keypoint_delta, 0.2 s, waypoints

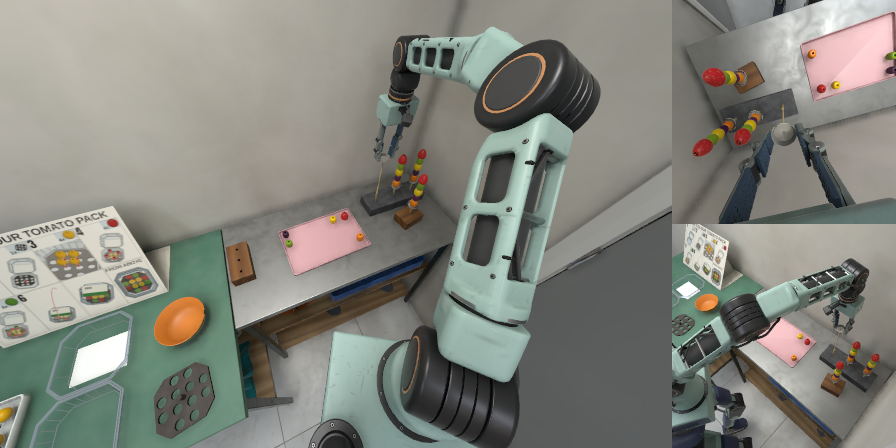R 164 448 646, -3 100 8, -93 0 -38, 40. Camera 716, 0 79 61, 100 0 0

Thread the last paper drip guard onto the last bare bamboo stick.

R500507500495500498505500502
